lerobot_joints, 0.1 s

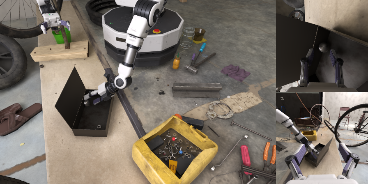R joints 121 35 118 99 -69 -9, 552 -226 354, 63 78 -7, 78 -62 7, 96. L joints 81 -13 54 98 -41 -42, 650 -42 51, 27 -74 -61, -43 48 -77, 50. Torso joints 28. Camera 1151 399 713, -68 -25 -69, -36 93 2
{"right_j1.pos": 120.9, "right_j2.pos": 35.0, "right_j3.pos": 118.3, "right_j4.pos": 99.2, "right_j5.pos": -69.4, "right_j6.pos": -9.2, "right_grip.pos": 100, "left_j1.pos": 80.8, "left_j2.pos": -12.7, "left_j3.pos": 53.7, "left_j4.pos": 97.6, "left_j5.pos": -40.8, "left_j6.pos": -41.8, "left_grip.pos": 52, "t1.pos": 27.7}

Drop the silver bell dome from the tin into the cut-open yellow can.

{"right_j1.pos": 120.9, "right_j2.pos": 35.0, "right_j3.pos": 118.3, "right_j4.pos": 99.2, "right_j5.pos": -69.4, "right_j6.pos": -9.2, "right_grip.pos": 100, "left_j1.pos": 83.1, "left_j2.pos": -14.1, "left_j3.pos": 56.8, "left_j4.pos": 100.4, "left_j5.pos": -37.5, "left_j6.pos": -25.6, "left_grip.pos": 52, "t1.pos": 27.7}
